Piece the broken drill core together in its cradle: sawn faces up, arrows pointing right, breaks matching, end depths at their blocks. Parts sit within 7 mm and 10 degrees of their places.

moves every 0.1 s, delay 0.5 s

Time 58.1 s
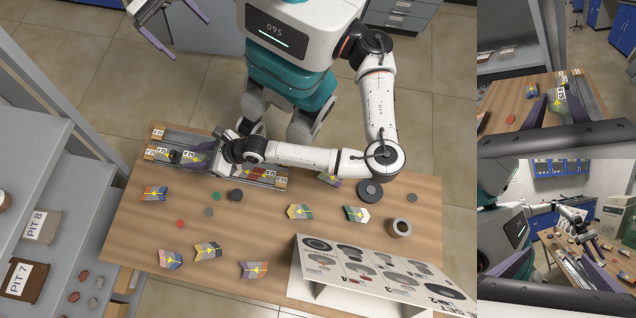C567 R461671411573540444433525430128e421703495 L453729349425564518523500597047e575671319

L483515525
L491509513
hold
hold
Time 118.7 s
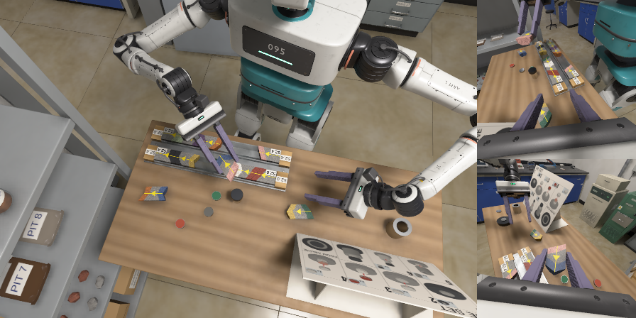C567 R488712334549563439423499437047e407695427 L548728324432564535546500589068e650668348

R525521523501485500500e504465469
R522518518501485501500e512452458
R519515513501485502500e522441449
R512510509501488502500
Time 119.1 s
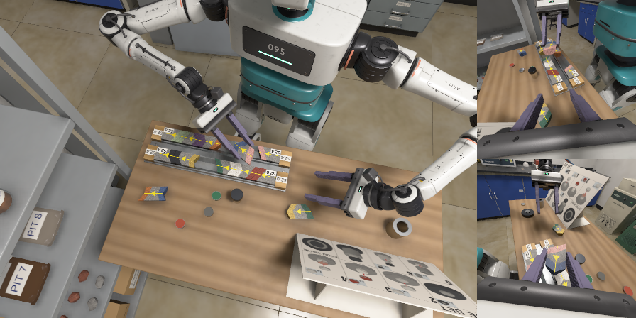C567 R500724351560561449435500424047e401680433 L548728324432564535546500589068e650669348

R500506503501492501500
R493501498500495501500e529454476
R493500496500496501500e514479491
R495502499500495501500e504496498
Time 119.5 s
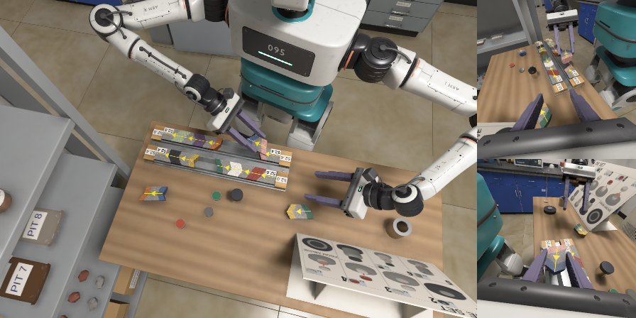C567 R511734361570561463453500412047e404663420 L548728324432564535546500589068e650669348

R495502499500495501500e502499499
R494502500500495500500e501499499
R485507501500495500500e493507506
R476512503500496500500e485516514
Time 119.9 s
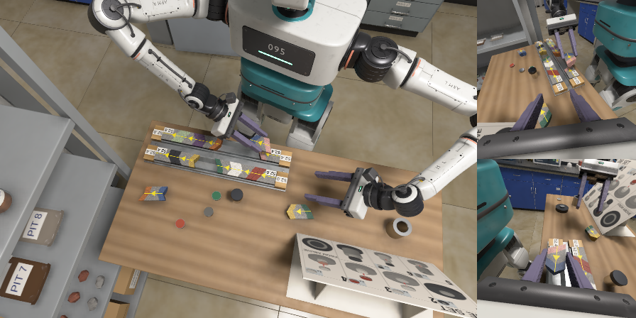C567 R512737363573563474466500406047e416641404 L548728324432564535546500589068e650668348

R481509503500498500500e487513513
Re496505504
R501500499500500501500
hold
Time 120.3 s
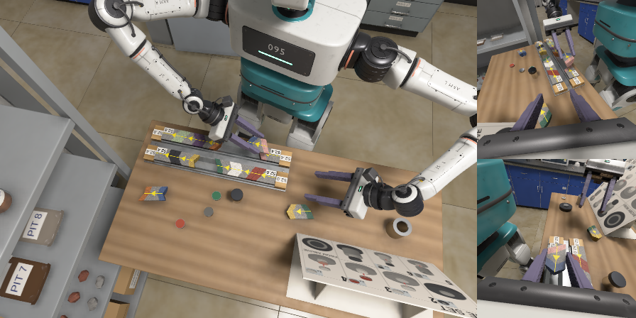C567 R510738362574564480474500403047e418639403 L548728324432564535546500589068e650668348

hold
R499508501
R500516501
R501518500
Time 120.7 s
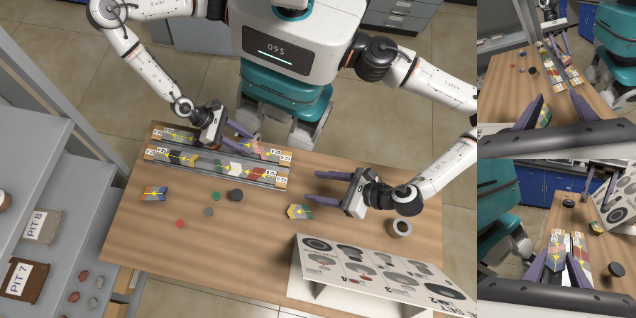C567 R503741363575564483478500403047e413643408 L548728324432564535546500589068e649668348

R502516499
R502512499
R501507500500500500521
hold
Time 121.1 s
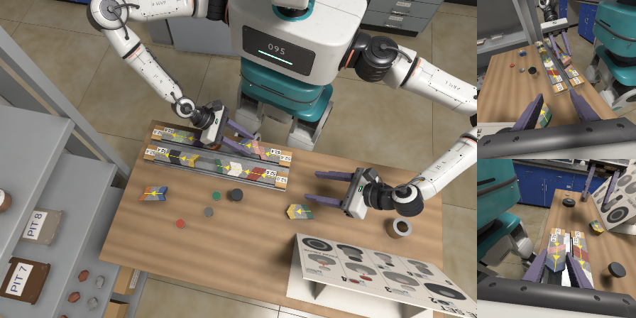C567 R503743363574565483478500402047e413644407 L548728324432564535546500589068e650668348

hold
hold
hold
hold
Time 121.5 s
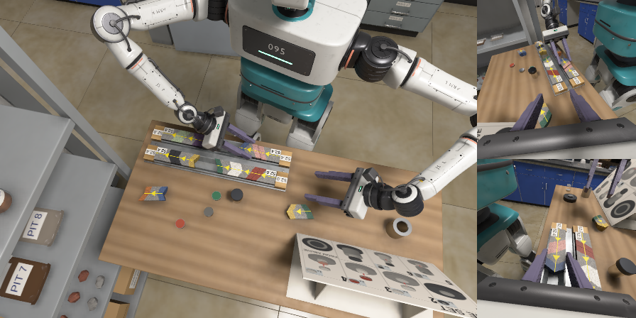C567 R504750363575564483478500402047e413651404 L548728324432564535546500589068e650668348

R500491500 L497499495500494500500
R497480500 L494499489500488499500
R487472501500501500500e496476520 L492504486499485499500
R475467501500503500500e489480536 L491511483499483499500
R466466503500504500500e483488550 L491519482500481499500
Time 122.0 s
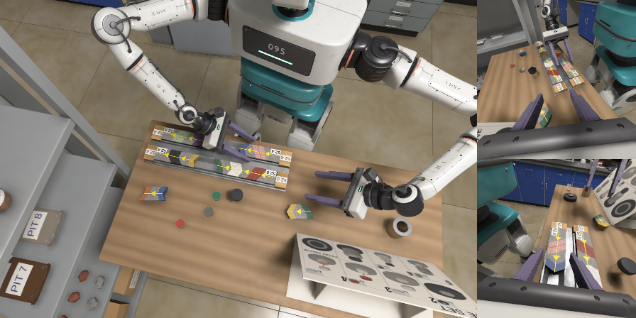C567 R504750363575564483478500402068e413652404 L548728324432564535546500589068e650668348

R460468505500504500500e482496558 L492525482500481498500
R458471509501504500500e483506564 L493529483499484498500
R457475515501505500500e487515568 L494528486499487499500
R459479523500506500500e492526575 L497517493
